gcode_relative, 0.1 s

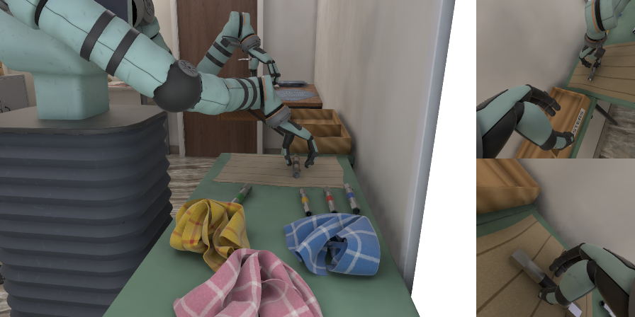R 504 102 20, -1 1 -100, 100 -1 -1, 31, tips 13 17 105, 18 61 106, 3 61 105. L 394 347 193, 0 0 -100, -90 43 0, 39, tips 13 -13 104, 18 -66 105, 4 -65 105. Base. Camera 482 -786 297, -14 95 -29, 99 14 -1

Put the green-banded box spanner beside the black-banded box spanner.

T1 G91 G1 X-1.1 Y-1.6 Z5.6 A0.0 B0.0 C0.0 S31.3
T2 G91 G1 X0.0 Y0.0 Z0.0 A0.0 B0.0 C0.0 S39.3
